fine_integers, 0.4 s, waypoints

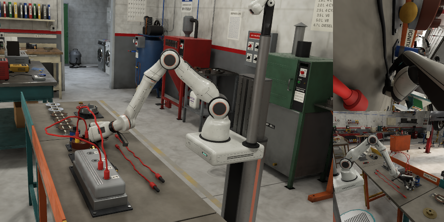R 617 -417 887, -3 -82 -57, 100 0 -5, 1, tips 24 49 154, 26 81 156, 10 62 93, -14 58 83, -30 59 75. Base. Camera 1099 1468 1622, -43 -86 -26, -90 43 6
61732,-41739,88704,16337,16732,-9084,73,2406,4922,15413,2572,8096,15618,951,6153,9316,-1355,5793,8306,-3033,5856,7525,0,0,0

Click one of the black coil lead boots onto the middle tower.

62149,-40912,92287,16338,16742,-9104,0,2615,5918,14921,2772,7088,15128,952,6447,8882,-1472,6012,8022,-3045,5980,7159,13,-37,-2
